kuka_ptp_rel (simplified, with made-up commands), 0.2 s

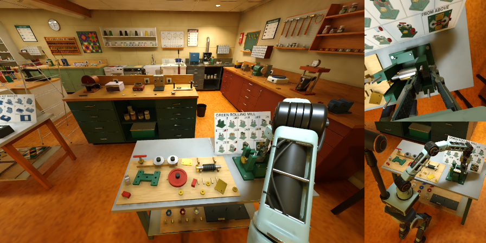R joints 22 47 -15 67 11 67 -46, 563 -312 131, 0 0 -100, 16 -99 0, 28. Torso joints 340. Base. Camera 9 143 678, 84 8 -54, 9 -100 0

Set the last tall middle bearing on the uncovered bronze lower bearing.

PTP_REL {A1 -0.01, A2 -0.13, A3 -0.01, A4 -0.11, A5 -0.03, A6 0.23, A7 0.03}
GRIP(34.7)
